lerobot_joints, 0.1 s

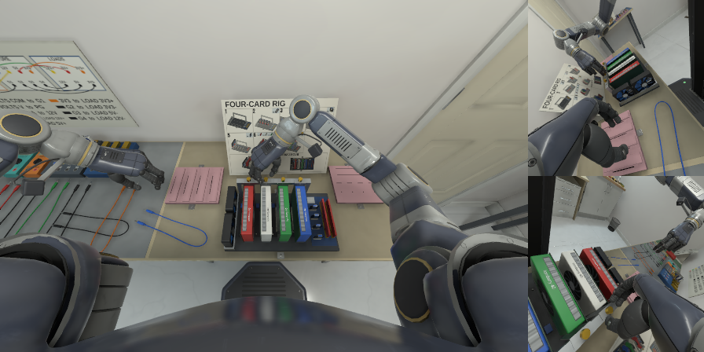R joints 24 62 -68 86 91 -90 -60, 414 -6 160, -1 0 -100, -44 90 0, 24, tips 15 27 124, 23 66 125, 6 66 126, -10 40 66, -21 39 60. L joints 92 93 -93 100 128 -76 -77, 351 334 208, 0 0 -100, -18 98 0, 39, tips 15 -20 124, 23 -73 125, 7 -74 125, -10 -40 66, -21 -39 59. Torso joints 618. Base. Head 0 57. Camera 103 2 645, 54 0 -84, 0 -100 0
{"right_j1.pos": 24.0, "right_j2.pos": 61.5, "right_j3.pos": -67.5, "right_j4.pos": 85.6, "right_j5.pos": 91.5, "right_j6.pos": -90.1, "right_j7.pos": -59.9, "right_grip.pos": 25, "right_thumb_x.pos": 15.4, "right_thumb_y.pos": 27.1, "right_thumb_z.pos": 124.4, "right_index_x.pos": 23.2, "right_index_y.pos": 66.3, "right_index_z.pos": 124.9, "right_middle_x.pos": 6.0, "right_middle_y.pos": 66.4, "right_middle_z.pos": 125.8, "right_ring_x.pos": -10.0, "right_ring_y.pos": 40.0, "right_ring_z.pos": 66.0, "right_little_x.pos": -21.5, "right_little_y.pos": 38.8, "right_little_z.pos": 59.8, "left_j1.pos": 92.2, "left_j2.pos": 92.7, "left_j3.pos": -92.6, "left_j4.pos": 100.5, "left_j5.pos": 128.1, "left_j6.pos": -76.4, "left_j7.pos": -77.2, "left_grip.pos": 41, "left_thumb_x.pos": 14.9, "left_thumb_y.pos": -19.6, "left_thumb_z.pos": 124.2, "left_index_x.pos": 23.3, "left_index_y.pos": -73.4, "left_index_z.pos": 125.5, "left_middle_x.pos": 6.6, "left_middle_y.pos": -73.7, "left_middle_z.pos": 124.9, "left_ring_x.pos": -9.9, "left_ring_y.pos": -39.8, "left_ring_z.pos": 66.1, "left_little_x.pos": -21.3, "left_little_y.pos": -38.6, "left_little_z.pos": 59.5, "t1.pos": 617.9, "forward.pos": 0.0, "left.pos": 0.0, "turn_left.pos": 0.0, "pan.pos": -0.1, "tilt.pos": 57.3}

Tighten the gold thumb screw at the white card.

{"right_j1.pos": 24.2, "right_j2.pos": 60.2, "right_j3.pos": -68.3, "right_j4.pos": 85.2, "right_j5.pos": 90.3, "right_j6.pos": -89.3, "right_j7.pos": -60.9, "right_grip.pos": 25, "right_thumb_x.pos": 15.3, "right_thumb_y.pos": 27.2, "right_thumb_z.pos": 124.4, "right_index_x.pos": 23.8, "right_index_y.pos": 65.8, "right_index_z.pos": 125.3, "right_middle_x.pos": 5.9, "right_middle_y.pos": 66.5, "right_middle_z.pos": 125.8, "right_ring_x.pos": -10.1, "right_ring_y.pos": 39.9, "right_ring_z.pos": 65.9, "right_little_x.pos": -21.3, "right_little_y.pos": 38.7, "right_little_z.pos": 59.9, "left_j1.pos": 92.2, "left_j2.pos": 92.7, "left_j3.pos": -92.6, "left_j4.pos": 100.5, "left_j5.pos": 128.1, "left_j6.pos": -76.4, "left_j7.pos": -77.2, "left_grip.pos": 40, "left_thumb_x.pos": 14.8, "left_thumb_y.pos": -19.8, "left_thumb_z.pos": 124.1, "left_index_x.pos": 23.3, "left_index_y.pos": -73.4, "left_index_z.pos": 125.5, "left_middle_x.pos": 6.6, "left_middle_y.pos": -73.5, "left_middle_z.pos": 124.9, "left_ring_x.pos": -9.9, "left_ring_y.pos": -39.7, "left_ring_z.pos": 66.2, "left_little_x.pos": -20.5, "left_little_y.pos": -39.2, "left_little_z.pos": 59.8, "t1.pos": 618.0, "forward.pos": -0.1, "left.pos": -0.1, "turn_left.pos": 0.0, "pan.pos": -0.2, "tilt.pos": 57.2}
